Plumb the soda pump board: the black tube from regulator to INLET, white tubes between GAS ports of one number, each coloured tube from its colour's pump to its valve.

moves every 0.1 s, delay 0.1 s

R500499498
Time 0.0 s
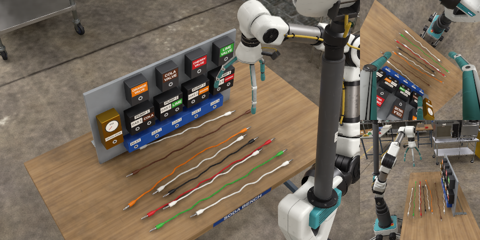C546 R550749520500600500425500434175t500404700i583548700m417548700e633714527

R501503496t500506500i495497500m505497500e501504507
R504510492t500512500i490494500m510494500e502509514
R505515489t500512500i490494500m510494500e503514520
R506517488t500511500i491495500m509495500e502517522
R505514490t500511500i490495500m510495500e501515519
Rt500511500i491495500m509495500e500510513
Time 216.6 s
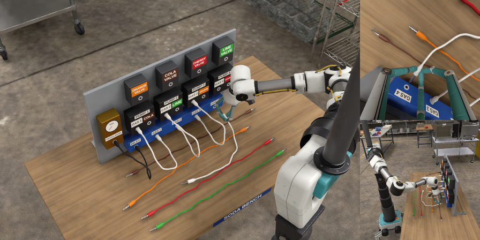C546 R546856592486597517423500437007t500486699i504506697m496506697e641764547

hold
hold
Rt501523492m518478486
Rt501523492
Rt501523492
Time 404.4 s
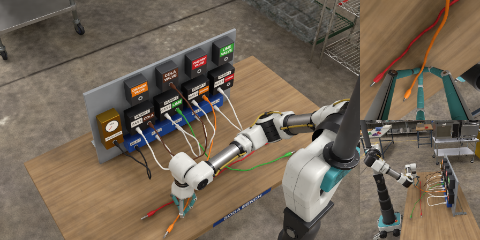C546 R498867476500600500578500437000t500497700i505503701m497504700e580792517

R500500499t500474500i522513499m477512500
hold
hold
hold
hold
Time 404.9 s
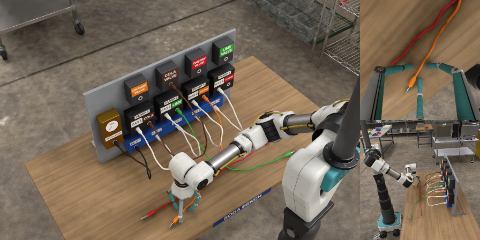C546 R498868476500600500578500437048t500469699i526515700m474515700e580792517

R503499497
R508499494
R511497493
R511494493
R508489494
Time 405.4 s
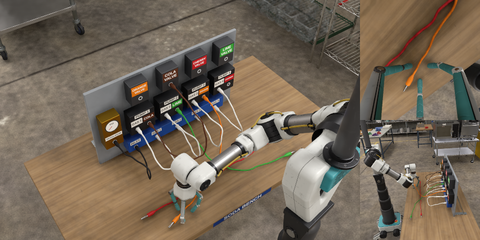C546 R500867475500600500578500437049t500469699i527515700m473515700e581792517

R504484496
R502481498
R501482499e498498501
R500486499
hold
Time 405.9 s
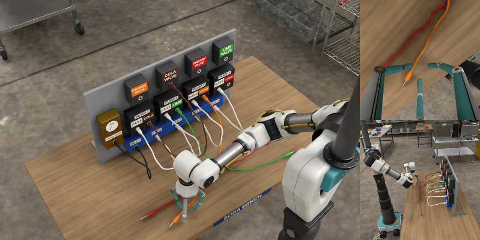C546 R501862474500600500578500437049t500469699i527515700m473515700e582792519

hold
hold
hold
R498491498t500503500i497499500m503499500
R495482496t500502499i497498499m503498499
R485472490t500507498i490494497m510494497
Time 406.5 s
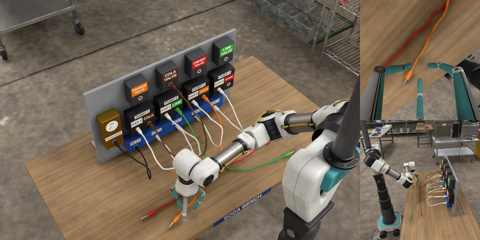C546 R501860474500600500578500437048t500470699i526515700m474515700e581792519

R475471484t500500501i499500500m501500500
R472488483500499499500t500505500i494497499m506497499
R477510486t500500501i503502502m497502502
R486523491m498501501
R493524495501499500500
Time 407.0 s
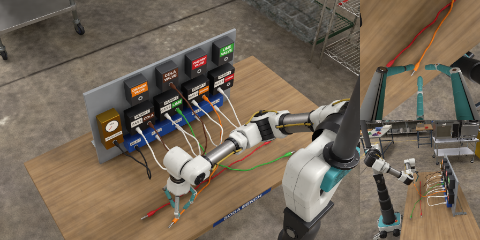C546 R493854470500600500578499438033t500476699i519511698m481511698e573788515

R497516497t500499500
hold
R500503498500500501500
hold
hold
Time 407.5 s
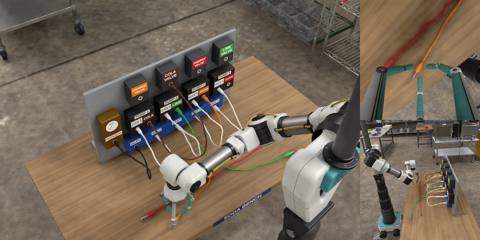C546 R491860469501600500579500438039t500474699i522513700m478513699e572789512

hold
R501505498t500502500i497498500m502499500
R501510498t500505500i495497500m504497500
R502515498
R501517498t500501500m502499500
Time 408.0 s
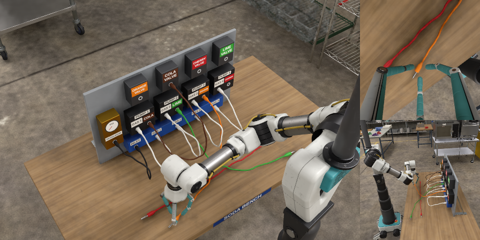C546 R492861469500600500579500438034t500476699i520512700m480512699e572790512

R500516498t500506499i492495498m508496498
R500514499t500502500i500499500m501500500
R500509499t500505499i494497498m506497498
Rt500498501i504502501m497501501
hold
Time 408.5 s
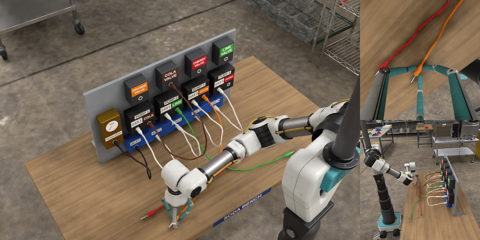C546 R492868469500600500579500438022t500482699i514508699m485509699e573792511

Ri504502501
hold
Ri501501500
Rt500503500i498499500m502499500
Rt500505500i496498500m504498500
Rt500505500
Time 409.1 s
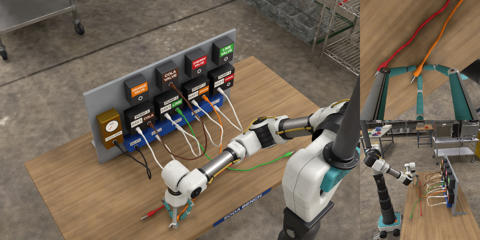C546 R492868469500600500579500438025t500481700i516509699m483509699e573792511

Rt500501500i496498500m500500501
Ri496498500m499500500
Ri496497500
Rt500510497i491494496m511494496
Rt500520493i481488491m523487491
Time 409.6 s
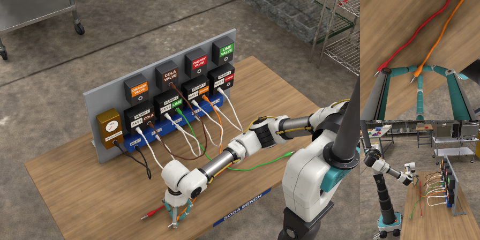C546 R492868469500600500579500438019t500483700i511507700m485509699e573792511

R499499499t500527489i472483485m529482486
R499491500t500527489i476482487m519483490
R498481503i480481488m513483492
R496467510499502499500t500524490i481480488
R493456518497505498500i482479488m513482491
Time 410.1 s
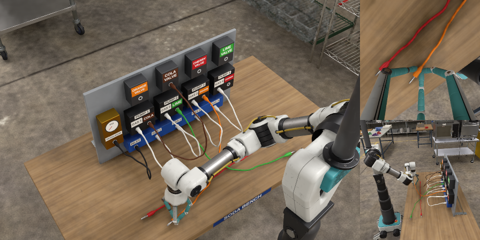C546 R492865469500600500579500438008t500486699i505507697m496507696e573791511

R489446529493513494500t500525490i483478489m513481492
R486442537488520491500
R485442542485527490500i484479489m512482492
R486446543482531490500e495472523
R487450542482533492500i485478490m511482493e501474526
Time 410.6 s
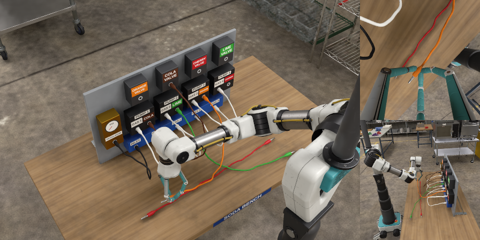C546 R488845481507599486562485423007t500484699i505505697m496505696e570784517

R488452542482534495500
R489453540484535498500t500527489i486478490m510482493
R490454539487536501500
R491455537492537503500i488478490m509482493
R491456536497538504500
